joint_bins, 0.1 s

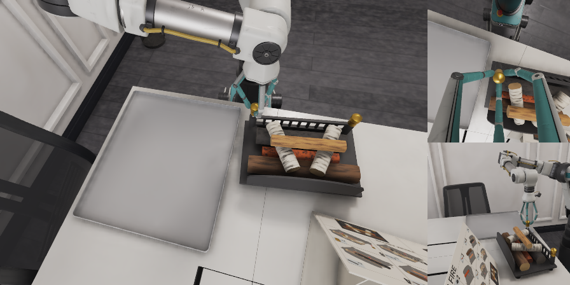R joints 114 29 -106 119 -81 76 -162, 381 -16 124, 0 0 -100, 36 93 0, 24, tips 0 -18 198, 16 10 198, -15 10 199. Torso joints 263. Base. Camera 792 -65 694, -45 -10 -89, -9 99 -7

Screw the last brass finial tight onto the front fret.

127 128 128 128 127 128 128 13 128 128 128 128 128 128 128 128 128 128 128 128 128
